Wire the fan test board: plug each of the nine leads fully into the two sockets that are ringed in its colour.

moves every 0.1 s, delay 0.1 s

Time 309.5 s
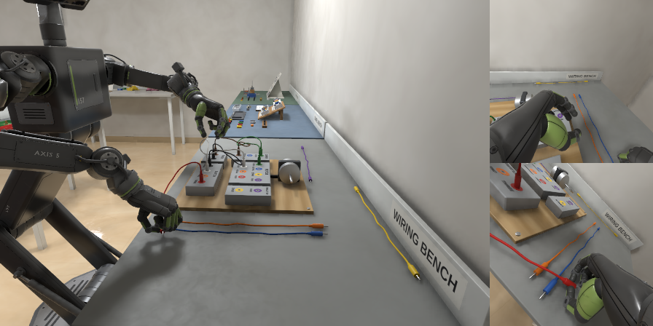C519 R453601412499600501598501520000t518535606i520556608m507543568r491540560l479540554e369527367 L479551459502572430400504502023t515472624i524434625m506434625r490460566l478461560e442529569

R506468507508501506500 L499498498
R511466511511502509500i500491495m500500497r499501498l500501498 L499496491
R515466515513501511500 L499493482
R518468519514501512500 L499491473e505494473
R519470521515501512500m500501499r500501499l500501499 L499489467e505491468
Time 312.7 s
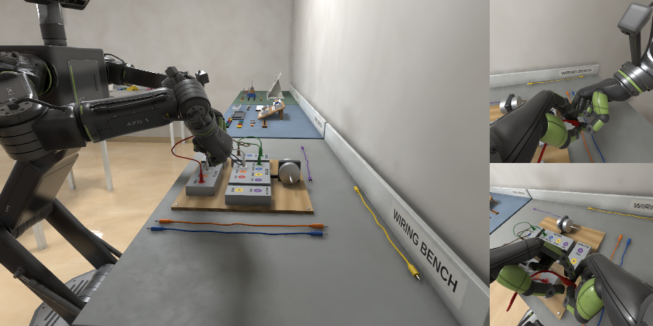C519 R478561440454566559589538526001t518535606i519556608m507545562r490543556l478542551e406530383 L479555442500579439400503504014t516468624i524439625m506439625r490460566l478461560e444525549

Lt499497500i500505500m500505500
Lt499497500i500505500m500505500
Lt500497500i500505500m500505500
Lt501500500i499501500m500501500
Lt501493498i499503499m500503498r500500499l501500499
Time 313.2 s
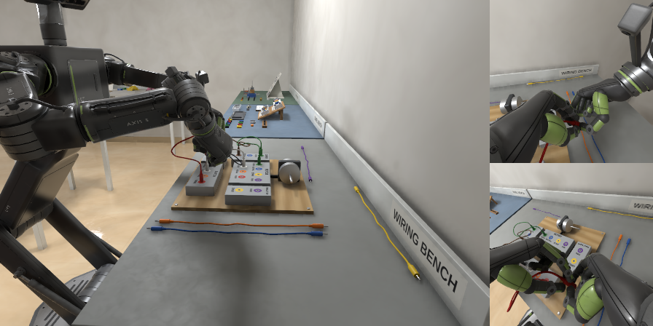C519 R478561440454566559589538526001t518535606i519556608m507545562r490543556l478542551e406530383 L479555443500579439400503504005t515466624i524445626m506446626r490460566l478461560e444526549

Lt501486495i498506497m500506496r500500497l501500497
Lt501482493i498509496m499508495
Lr500500497l501500497
Lt501483494i498509496m499509496r500500497l501499497
Lm500508496
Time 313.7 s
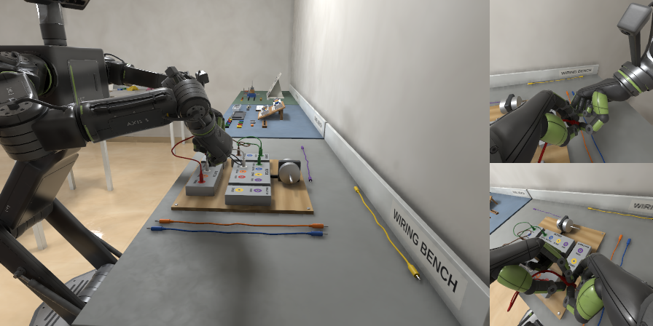C519 R478561440454566559589538526001t518535606i519556608m507545562r490543556l478542551e406530383 L479555442500579439400503504002t515463623i524445625m505446625r490460563l479461557e444526549

Lt502484494r500500497l500500498
Lr500500497l500500498
Rt501507497i501493496
Rt500502499i500497499 Lr500499497l500499498
Rt500499500i500501500
Rt500497500i500503500
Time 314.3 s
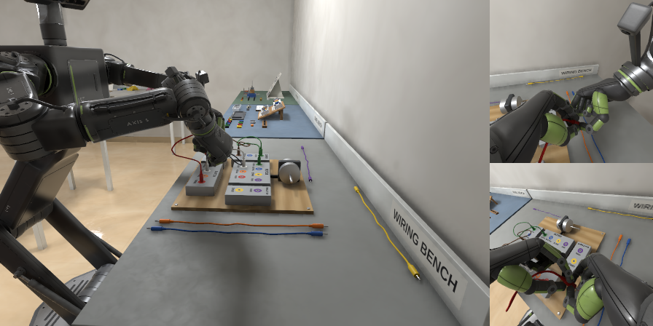C519 R478561440454566559589538526001t518535606i519556608m507545562r490543556l478542551e406530383 L479555442500579439400503504002t515463623i524445625m506447625r490460558l479460553e444526549

Rt500495500i499505500
Rt499490501i498512499m500499505r500500503l501498503 Lr500499499l500499499
Rt500493501i499510499m500498507r500499504l500499503
Rt500497500i500505500m500499508r500498507l500499504
Rm500500506r500499504l500499502 Lr499499499
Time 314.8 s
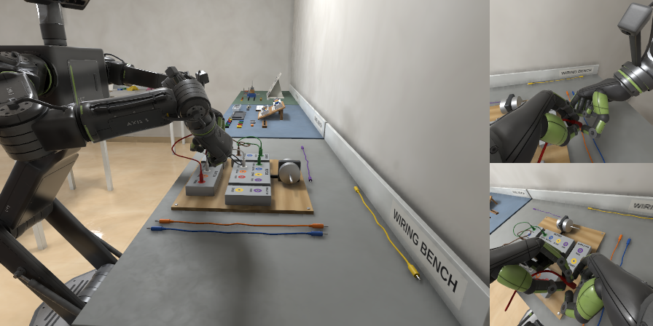C519 R478561440454566559589538526015t517525607i517567607m507544567r490542558l478541553e406530383 L479555442500579439400503504002t515463623i524445625m506447625r490458556l478459551e444526549

R500497499i500499500m500500505r500500504l501497504
R502495495t500501500r500500502l501498503
R504493491r500500502l501499504 L499499503
R505491490r500500502l500500502 L501500506502500500500
R501488496499500500500 L505501513506500499500
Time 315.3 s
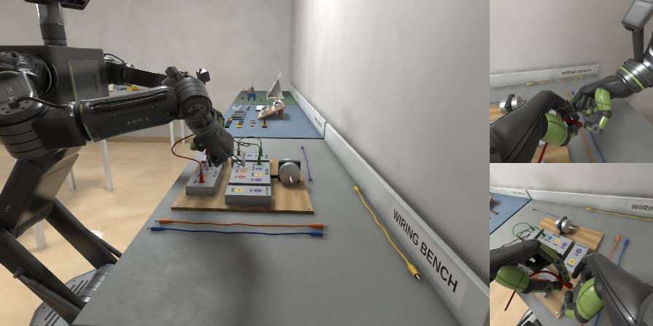C519 R479559438454566559589538526014t518526606i517567607m507543574r490541564l479538558e406529383 L479555443500579439400503504002t515463623i524445625m506447625r490458556l478458551e444526549

R494486505497500499500r500499501 L510502521511500499500e503484505
R484490520496501497500 L514503530515500499500
R476495533495501497500 L517503535517500498500
R471502540495501497500 L518503537519500498500
R471507543495501497500 L518503537519500498500
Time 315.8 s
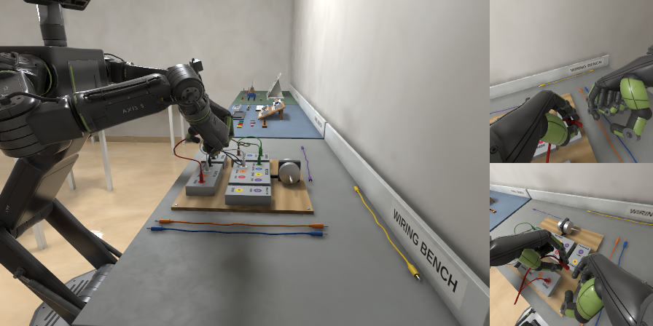C519 R475555442456570556590537524014t518526606i517567607m507543574r490540566l479538559e404527381 L485557454501589454400504505002t515463623i524445625m506447625r490458556l478458551e445519554

R471511543495501496500e498501499 L518505536519499498500
R471512543495502496500 L519509535519499498500
R471513543495502497500 L517515532519500499500e500492498
R472514543494501497500 L514520529518500499500e500497495
R472515543494501497500 L510525522515500498500e500503493
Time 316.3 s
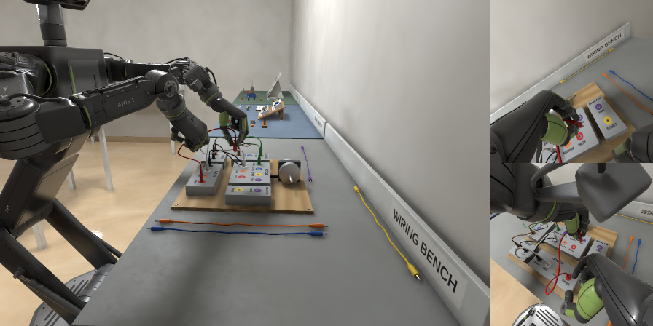C519 R459561466463579549593533517014t518526606i517567607m507543574r490540566l479538559e404529381 L496562476505600492400505506002t515463623i524445625m506447625r490458556l478458551e445512555

R472516542495502496500 L507528515512499498500
R472517542495502496500 L504526508507499499500
R472516542495501497500 L500521503503500500500
R472518542494501497500 L499516502
R473519541494502496500 L499510501
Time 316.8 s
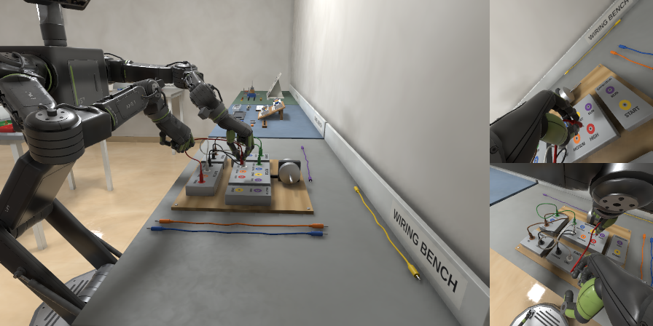C519 R444571489469585542595528512014t518526606i517567607m507543574r490540566l479538559e414535392 L500576484506599511400506507002t515463623i524445625m506447625r490458556l478458551e445516552

R473519540495502497500 L499504501
R475517536495501497500
R482513527496501497500
R488509517
R494504508499500499500
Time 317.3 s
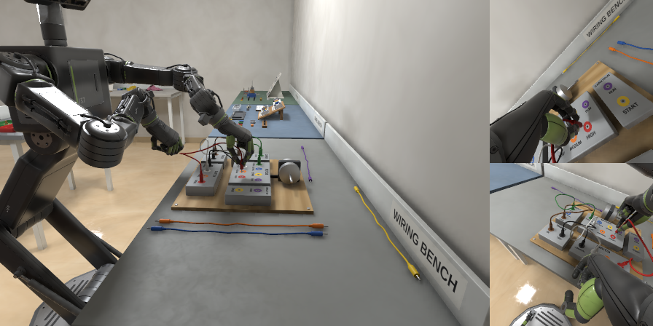C519 R431580508475591534597524507014t518526606i517567607m507543574r490540566l479538559e424545414 L500580484506599511400506507002t515463623i524445625m506447624r490458556l478458551e445518551

hold
R499499500
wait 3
L499500500
L500502500499500500500
L499504500498500500500
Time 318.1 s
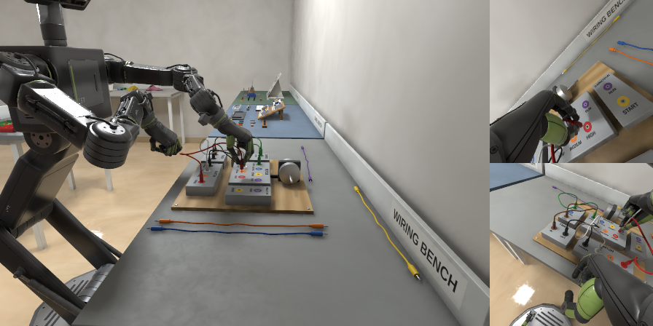C519 R430582510476591533597523507014t518526606i517567607m507543574r490540566l479538559e424546417 L500580484506599511400506507002t515463623i524445625m506447624r490458556l478458551e445518551

L499505501
L499505501499500500500
L499505501
L499505500
L499505500
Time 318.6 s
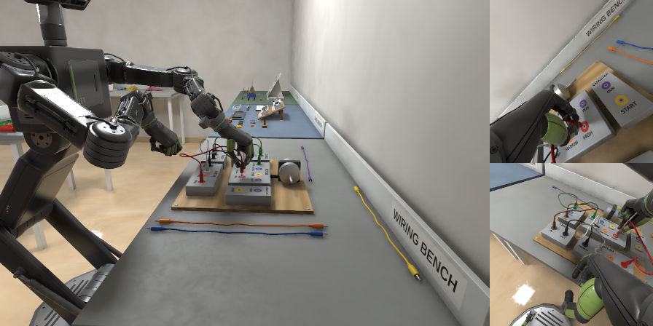C519 R430582510476591533597523507014t518526606i517567607m507543574r490540566l479538559e424546417 L500583484506599508400506506002t515463623i524445625m506447624r490458556l478458551e445521552

L499503501
L499503501
L499503501
hold
hold
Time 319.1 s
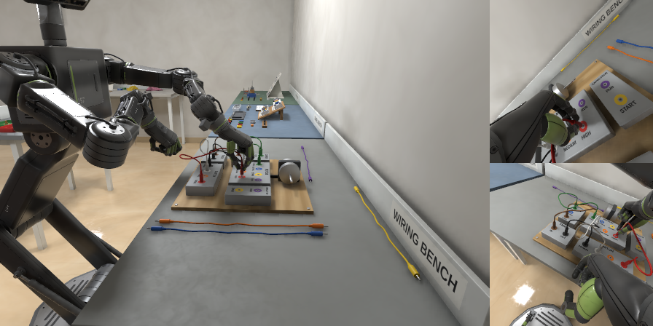C519 R430582510476591533597523507014t518526606i517567607m507543574r490540566l479538559e424546417 L500584484506599508400506507001t515463623i524445625m506447624r490458556l478458551e444522552

L498503501
L498504502500500501500
L498506502
L498508502
L498509502501500501500
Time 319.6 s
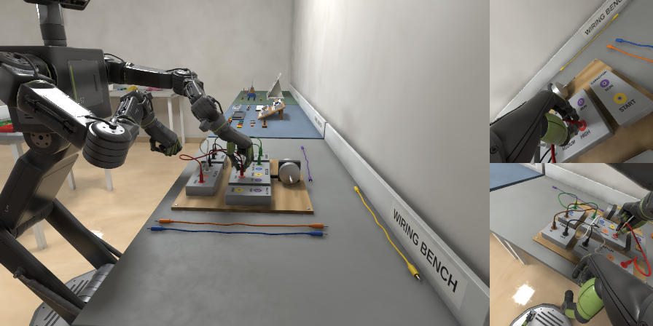C519 R430582510476591533597523507014t518526606i517567607m507543574r490540566l479538559e424546416 L500585484506600508400505507001t515462623i524445625m506448624r490458556l478458551e444522552

L497510502e499502499
L496512502e500502497
L497514502
L497514502
hold
